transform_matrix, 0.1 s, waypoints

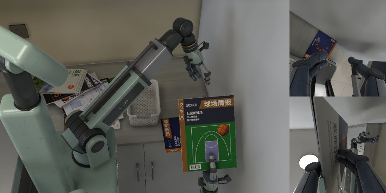R 507 68 261, 0 39 92, 0 92 -39, 0, tips 0 -8 145, 12 7 146, -12 7 146. L 524 364 373, 33 -21 -92, 42 -84 35, 51, tips 0 35 145, 12 -33 146, -12 -34 146. Camera 222 -626 1341, 5 69 -73, 100 -9 -2
right matrix: 1.000 0.004 0.001 0.507 -0.004 0.920 0.393 0.068 0.001 -0.393 0.920 0.261; gripper: 0.000; thumb: 0.000 -0.008 0.145; index: 0.012 0.007 0.146; middle: -0.012 0.007 0.146
left matrix: 0.841 0.425 0.334 0.524 0.507 -0.836 -0.212 0.364 0.189 0.348 -0.918 0.373; gripper: 0.051; thumb: 0.000 0.035 0.145; index: 0.012 -0.033 0.146; middle: -0.012 -0.034 0.146

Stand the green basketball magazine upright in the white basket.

right matrix: 1.000 0.003 0.002 0.507 -0.004 0.918 0.397 0.068 -0.001 -0.397 0.918 0.261; thumb: 0.000 0.019 0.127; index: 0.012 -0.008 0.139; middle: -0.012 -0.008 0.139
left matrix: 0.918 0.192 0.346 0.529 0.316 -0.883 -0.347 0.299 0.238 0.428 -0.872 0.440; thumb: 0.000 0.035 0.146; index: 0.012 -0.034 0.147
